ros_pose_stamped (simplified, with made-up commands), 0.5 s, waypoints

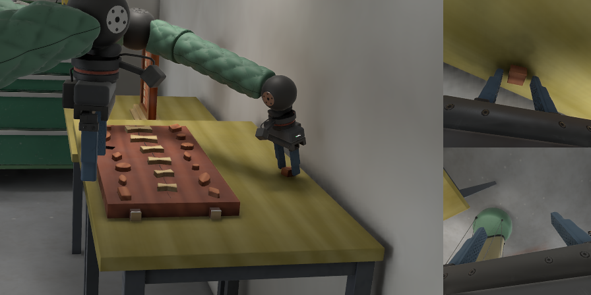R 493 -466 233, 0 0 -100, 0 -100 0, 110. L 909 310 -10, 23 15 -96, -52 85 0, 47. Base. Camera 605 -1499 568, 7 96 -28, 100 -5 8
right_pose: {position: {x: 0.4930, y: -0.4656, z: 0.2326}, orientation: {x: -1.000, y: 0.000, z: -0.001, w: 0.000}}
right_gripper: {position: 0.1100}
left_pose: {position: {x: 0.9092, y: 0.3105, z: -0.0101}, orientation: {x: -0.267, y: 0.954, z: 0.039, w: 0.133}}
left_gripper: {position: 0.0473}
base: {forward: 0.0000, left: 0.0000, turn_left: 0.000}

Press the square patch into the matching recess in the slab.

right_pose: {position: {x: 0.4931, y: -0.4657, z: 0.2329}, orientation: {x: -1.000, y: 0.000, z: 0.000, w: -0.001}}
left_pose: {position: {x: 0.9091, y: 0.3102, z: -0.0124}, orientation: {x: -0.268, y: 0.954, z: 0.040, w: 0.133}}
left_gripper: {position: 0.0073}
base: {forward: 0.0004, left: -0.0003, turn_left: 0.000}
